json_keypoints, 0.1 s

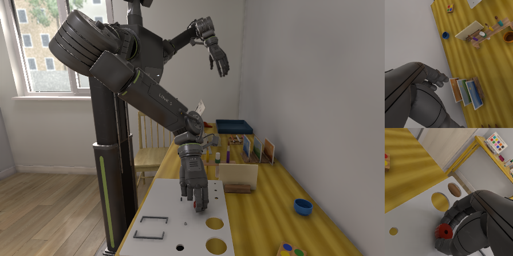R 409 -440 104, 1 1 -100, 35 -94 -1, 19, tips 12 22 105, 20 54 105, 5 54 105, -8 34 49, -18 33 44. L 403 102 440, 6 47 -88, -56 74 36, 81, tips 13 10 103, 18 -89 104, 3 -90 105, -11 -90 102, -24 -88 86. Base. Camera 472 -848 406, -19 95 -25, 98 19 0
{"right": {"points": [407.8, -440.9, 223.6, 401.8, -421.6, 103.8, 415.3, -458.1, 103.5], "thumb": [11.8, 22.3, 104.5], "index": [19.7, 53.6, 104.7], "middle": [5.3, 54.0, 105.3], "ring": [-8.0, 34.2, 48.5], "little": [-17.9, 33.3, 44.0]}, "left": {"points": [394.9, 45.0, 545.4, 374.2, 139.2, 458.0, 431.0, 64.4, 421.9], "thumb": [12.7, 10.4, 103.3], "index": [17.7, -89.0, 104.3], "middle": [3.3, -89.5, 105.2], "ring": [-10.5, -90.1, 102.1], "little": [-23.6, -87.9, 85.7]}, "base": [0.0, 0.0, 0.000]}

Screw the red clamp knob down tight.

{"right": {"points": [408.4, -438.9, 222.4, 410.4, -425.6, 102.5, 408.3, -449.2, 102.2], "thumb": [14.3, 38.8, 99.5], "index": [18.7, 47.8, 103.1], "middle": [5.1, 46.8, 102.5], "ring": [-8.1, 34.5, 48.2], "little": [-17.7, 34.1, 43.9]}, "left": {"points": [395.1, 44.9, 545.1, 374.4, 139.1, 457.8, 431.1, 64.3, 421.6]}, "base": [0.1, -0.1, 0.000]}
